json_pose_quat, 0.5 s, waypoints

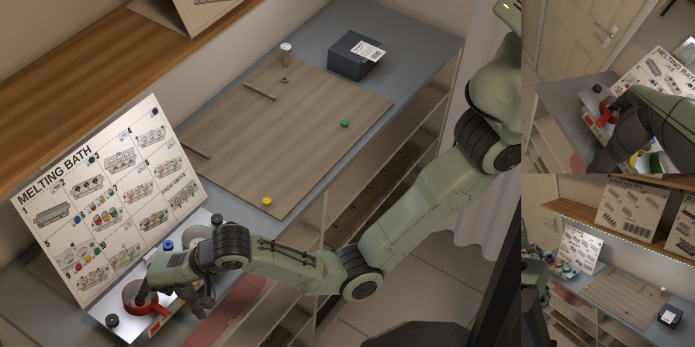R 708 186 76, 6 -1 -100, 97 -25 6, 81, tips 19 -13 148, 20 122 149, 7 53 89, -14 48 80. Base. Camera 479 1080 1422, 3 -69 -72, -100 -4 0
{"arm": {"position": [0.708, 0.186, 0.076], "rotation": [0.023, 0.791, 0.611, 0.018], "gripper": 0.081, "thumb": [0.019, -0.013, 0.148], "index": [0.020, 0.122, 0.149], "middle": [0.007, 0.053, 0.089], "ring": [-0.014, 0.048, 0.080]}, "base": [0.000, 0.000, 0.000]}

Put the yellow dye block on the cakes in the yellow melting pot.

{"arm": {"position": [0.720, 0.179, 0.115], "rotation": [0.019, 0.791, 0.611, 0.013], "gripper": 0.083, "index": [0.019, 0.126, 0.148], "ring": [-0.014, 0.048, 0.079]}}
